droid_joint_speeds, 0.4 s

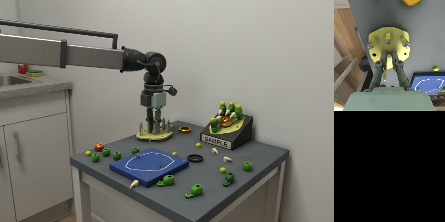R joints 31 83 161 149 0 -83 -31, 706 -393 30, 0 0 -100, -1 -100 0, 13. Torso joints 709. Base. Camera 1 -1083 366, 72 64 -27, 67 -74 1

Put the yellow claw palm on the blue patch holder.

[0.14, 0.07, -0.018, -0.018, 0.00, -0.07, -0.14, 1.00, 0.000, 0.000, 0.000, 0.000]
